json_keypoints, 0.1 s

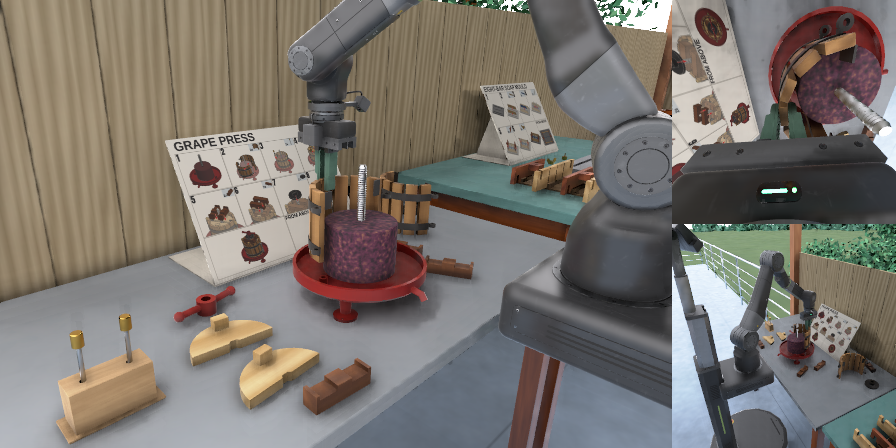R 550 115 198, 0 0 -100, -100 0 0, 11. Base. Camera -105 741 440, 67 -67 -34, -70 -71 2
{"arm": {"points": [549.5, 114.8, 318.0, 564.8, 114.9, 198.0, 534.3, 114.9, 198.0]}, "base": [0.0, 0.0, 0.000]}

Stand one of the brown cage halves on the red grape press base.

{"arm": {"points": [545.9, 114.9, 305.2, 555.5, 115.0, 185.2, 535.5, 115.0, 185.2]}, "base": [0.0, 0.1, 0.000]}
